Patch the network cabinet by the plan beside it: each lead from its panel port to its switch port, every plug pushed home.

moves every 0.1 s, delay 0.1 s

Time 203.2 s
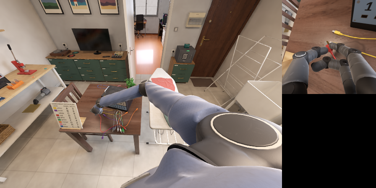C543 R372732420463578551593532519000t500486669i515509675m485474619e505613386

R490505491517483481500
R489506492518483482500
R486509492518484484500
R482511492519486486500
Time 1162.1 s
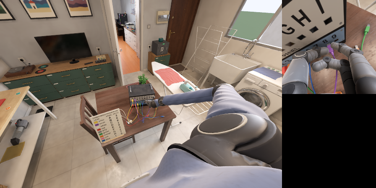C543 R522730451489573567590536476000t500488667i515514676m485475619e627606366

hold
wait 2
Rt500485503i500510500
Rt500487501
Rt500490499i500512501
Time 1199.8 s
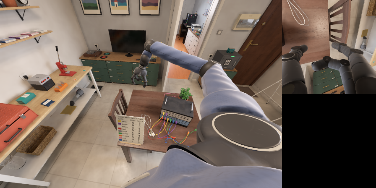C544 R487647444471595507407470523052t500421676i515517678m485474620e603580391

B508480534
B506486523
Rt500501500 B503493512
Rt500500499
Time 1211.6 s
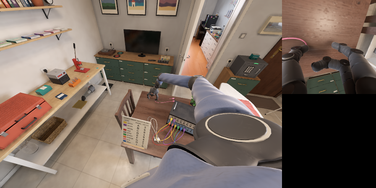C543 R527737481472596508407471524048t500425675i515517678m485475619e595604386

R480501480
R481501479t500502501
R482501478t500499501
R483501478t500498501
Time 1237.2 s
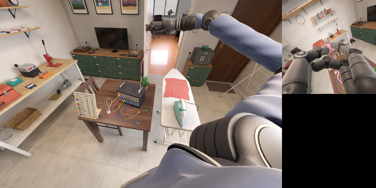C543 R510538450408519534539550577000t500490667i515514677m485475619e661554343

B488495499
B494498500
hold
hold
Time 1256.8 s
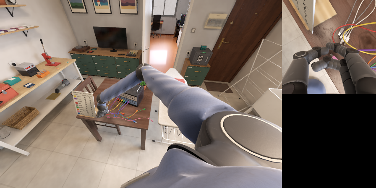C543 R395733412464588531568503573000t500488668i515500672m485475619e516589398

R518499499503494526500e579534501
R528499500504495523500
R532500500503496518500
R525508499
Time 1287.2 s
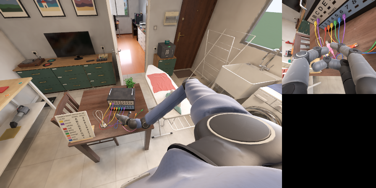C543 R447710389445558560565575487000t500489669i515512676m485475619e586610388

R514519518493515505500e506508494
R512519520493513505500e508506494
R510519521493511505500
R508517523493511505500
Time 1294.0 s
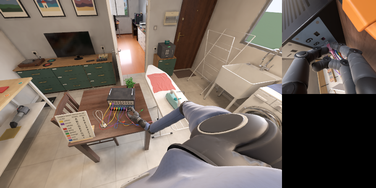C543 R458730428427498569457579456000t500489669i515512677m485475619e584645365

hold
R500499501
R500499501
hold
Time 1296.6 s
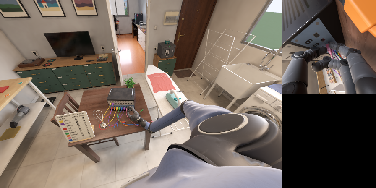C543 R457731428427502568458578454000t500481668i515507675m485475619e586643366

Rt500507496i500485492
Rt500507499i500485492
Rt500513498i500485492
Rt500517496
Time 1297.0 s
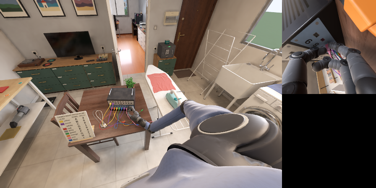C543 R458731428427502568458578453000t500483667i515507675m485475619e586643366

Rt500519494
Rt500520491
Rt500518491
Rt500514493
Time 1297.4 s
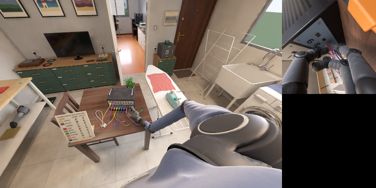C543 R458730428427501569458578454000t500489668i515512677m485475619e586643366

hold
hold
hold
hold
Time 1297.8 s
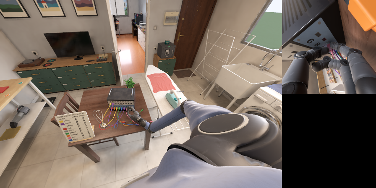C543 R458730428427501569458578454000t500489669i515512677m485475619e586643366

hold
Rt500486501i500510500
Rt500489500
Rt500489499i500511500
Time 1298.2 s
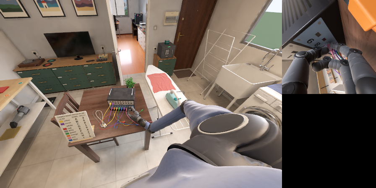C543 R458730428427501569458578454000t500485668i515514676m485475619e586643366

Rt500489499i500507502
Rt500490501i500500502
Rt500493501i500497501
Rt500498501
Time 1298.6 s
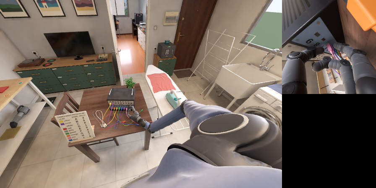C543 R458730428427501568458578454005t500471669i515522678m485475619e586643366

Ri500497500
hold
hold
R512497493498500501500e507496501
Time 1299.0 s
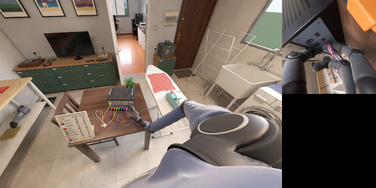C543 R458730428427501568458578454004t500470669i515519678m485475619e586643366

R523494487495501504500e518492499
R526490484484502512500e527490496
R521487483473503521500e530489495
R516482483468504526500e530488494
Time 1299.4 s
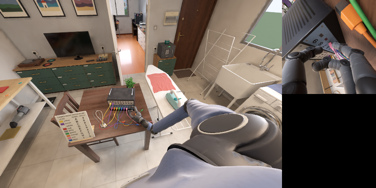C543 R466728423428504570448563443004t500470669i515518678m485475619e597638365

R511480482467505527500e529488494
R509478483467506528500e527488494
R509478482467507528500e526488494
R509478482467508528500e525487494
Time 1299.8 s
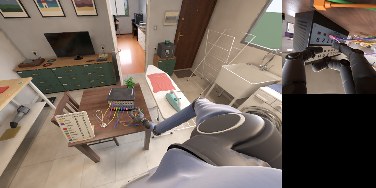C543 R471720417431511572428506431003t500470669i515518678m485475619e608633363

R509477481468508528500e524487494
R509477480468509529500e523487494
R508478481468510529500e521488494
R502488485469510528500e512495494
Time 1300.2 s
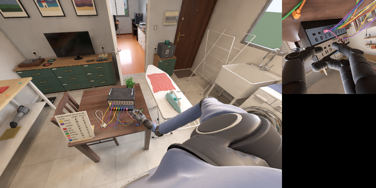C543 R475711410435519574430446453003t500470669i515517678m485475619e617629360

R496498489470511529500e504503494
R489509496470512529500e495511495
R486518501470513529500e490515495
R485520505471514529500e488517495
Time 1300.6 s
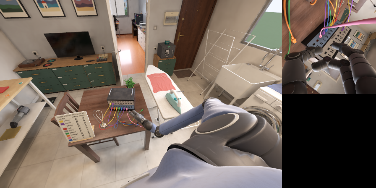C543 R473712407438526574458409496003t500470669i515518678m485475619e616633358

R484520505471515528500e488517494
R485520504471516528500e488517493
R485520505471517529500e488517492
R485520505472517529500e488518491
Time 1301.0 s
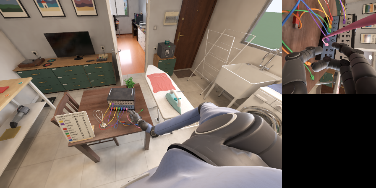C543 R466722409443533575502409541003t500470669i515518678m485475619e610641354

R485521505472518529500e488519490
R485520504473519528500e487520489
R486518504476518526500e488519488
R491511502485511516500
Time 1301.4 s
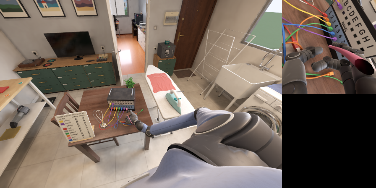C543 R460732412447540575549442565003t500470669i515518678m485475619e604650349

R497503500494504506500
R500499499
hold
R500498499500500500500
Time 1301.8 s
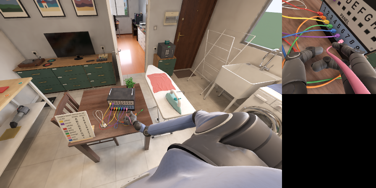C543 R459734412448542575559454566003t500470669i515518678m485475619e604651349

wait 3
Ri500511500m500504511
Ri500512500m500507512
Ri500512500m500507512
Ri500513500m500508512
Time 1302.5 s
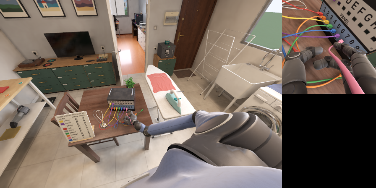C543 R459734412448542575559454566010t500470669i515527678m485479629e604651349

Ri500514500m500509512
Ri500514500m500510512
Ri500510500m500511511
Rm500512511
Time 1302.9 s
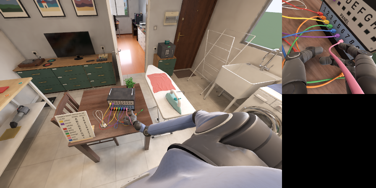C543 R459734412448542575559454566023t500470669i515542678m485489643e604651349

Rm500512510
Rt500501500m500513510
Rt500501499m500514509
Rm500514508
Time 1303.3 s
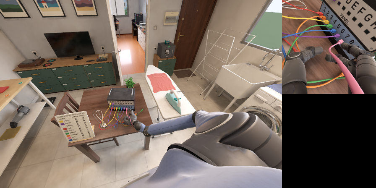C543 R459734412448542575559454566031t500471669i515546678m485504656e604651349

Rt500490500m500493502
Rt500501498m500506505
Rt500502499m500516507
Rt500502502m500516507
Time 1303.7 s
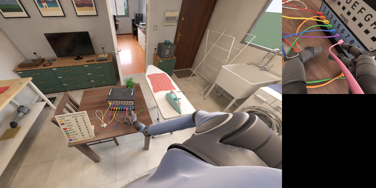C543 R459734412448542575559454566037t500468668i515546678m485510663e604651349

Rt500493507m500517506
Rt500492507m500513505
Rt500492505m500512504
Rt500496503m500509504
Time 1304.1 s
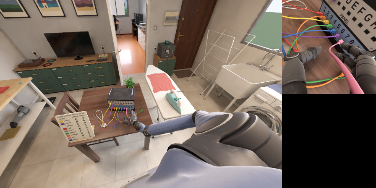C543 R459734412448542575559454566053t500463675i515546678m485531671e604651349

Rm500507503
Rm500506503
Rm500506503
Rm500506503
Rm500506503
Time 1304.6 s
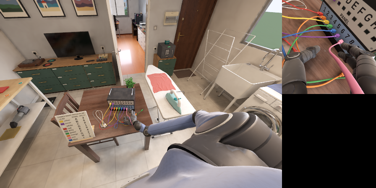C543 R459734412448542575559454566062t500460677i515546678m485544677e604651349

Rt500511500
Rt500515501
Rt500515500
Rt500514500
Rt500509499
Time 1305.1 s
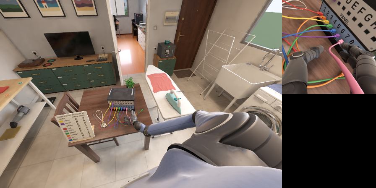C543 R459734412448542575559454566049t500475677i515546678m485547678e604651349

hold
hold
hold
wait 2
R490497503
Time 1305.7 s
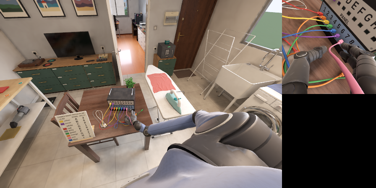C543 R459734412448542575559454566042t500482677i515546678m485547678e604651349

R482497507
R482500505
R488504500
R490505499
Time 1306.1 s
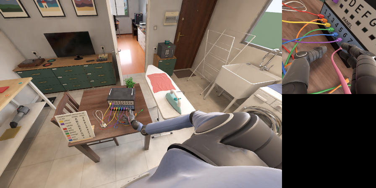C543 R452735414448542575559454566042t500482677i515546678m485547678e599654349

R492505500
R494503501500500501500
R498500502
R500498504e499497505
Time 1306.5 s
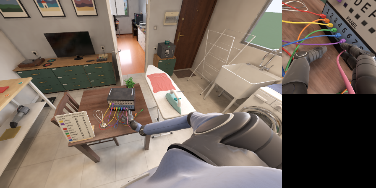C543 R450737416448541575559455566042t500482677i515546678m485547678e596655348

R500498504
R500498504
R500498504m500501500
R499497504m500503500
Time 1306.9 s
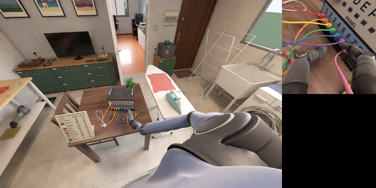C543 R450736417448541575560455566040t500482677i515545678m485543678e596655350

R499497504i500502500m500507500
R499498505i500504500m500511500
R499498506i500506500m500516501
R500498506i500508501m500517501
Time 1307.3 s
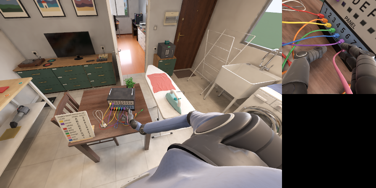C543 R450736418448541575560455566039t500482677i515545678m485542677e596655350

R500498507i500509501m500518500
R500498508i500507501m500519500
R501497507i500499500
R500496507i500495500m500518501
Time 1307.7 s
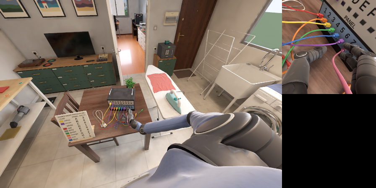C543 R451736419449541575560454566042t500482677i515553679m485540675e596655350

R499496507i500494499
R498496507500499500500
R497496507i500494499m500518501
R497497506i500493499
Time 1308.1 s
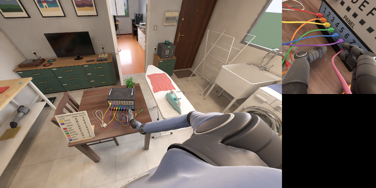C543 R450736419449541576560455566039t500482677i515548678m485539674e595655350

R497498506i500496500
R498499506i500498501m500517502
R499499506m500516502
Ri500500502m500515502
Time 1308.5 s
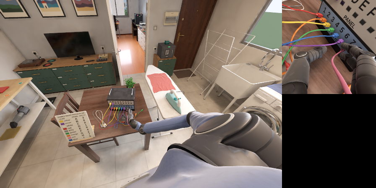C543 R450736419449541576561454565038t500482677i515546678m485539674e595655350

R499498506i500501501m500514502
R499497506i500502501m500513502
R498497506i500502500m500511502
hold
R498497505
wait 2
R498497497i500500499m500504503
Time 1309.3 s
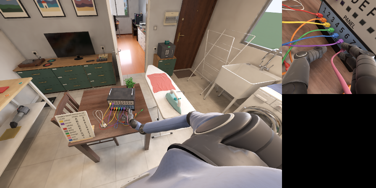C543 R450736419449541576560454565038t500482677i515547679m485538673e595655350

R498496490i500500498m500503503e503497502
R505492488m500502503e510492502
R515487489i500499498m500502503e518488501
R520491488i500500501m500505502e521490498
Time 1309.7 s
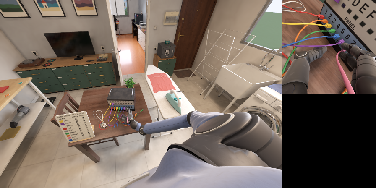C543 R452735416449541575560454566039t500482677i515546677m485542677e599653349

R519498487e517494496
R512501490e510497497
R505500495
hold
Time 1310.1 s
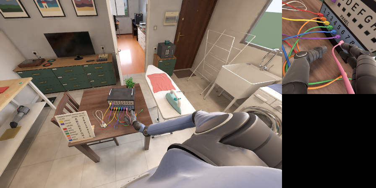C543 R458734412448541575559455566042t500482677i515547678m485546678e603651349

hold
hold
hold
R493497504
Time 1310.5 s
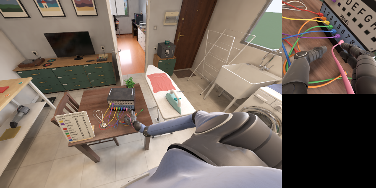C543 R458734412448541575559455566042t500482677i515546678m485547678e604651348

R486497509
R484500508
R487505502
R490506498
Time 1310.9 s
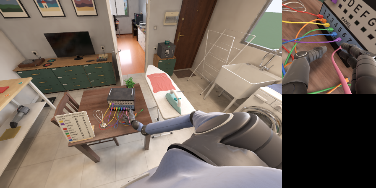C543 R453734415448541575560455566042t500482677i515546678m485547678e599654349

R492505499
R495502501
R498500503
R500499504
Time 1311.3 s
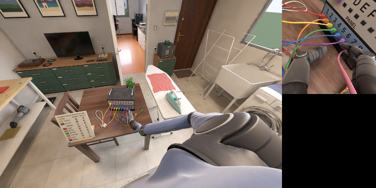C543 R451736416448541575560455566042t500482677i515546678m485547678e596655349

R500498504
R500498504
R500498504i500503500e498497505
R499498504i500508501
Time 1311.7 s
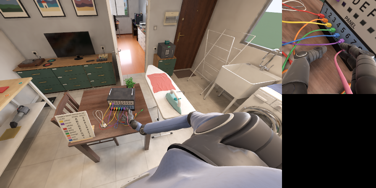C543 R450736417448541575560454566040t500482677i515543677m485546678e596655350

R499498505i500512501
R500498505i500515501
R500498506i500517501m500503500
R501499507i500519500m500504499
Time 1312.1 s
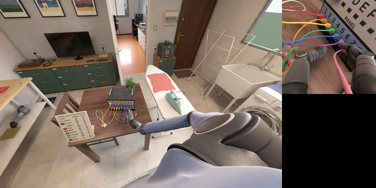C543 R450736418448541575560454566039t500482677i515542677m485545678e596655350

Rm500505499
R502499507i500519500m500505500
R502498506m500500501
R502497506i500517500m500498501
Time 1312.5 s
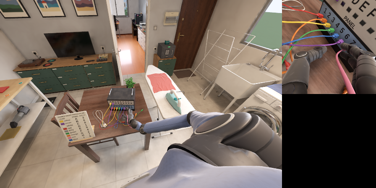C543 R451736419448541575559454566041t500482677i515544677m485548677e596654350

R501496506i500516501m500497502
R499496506i500515501m500496502
Ri500515501
R498498505500500500500m500500501
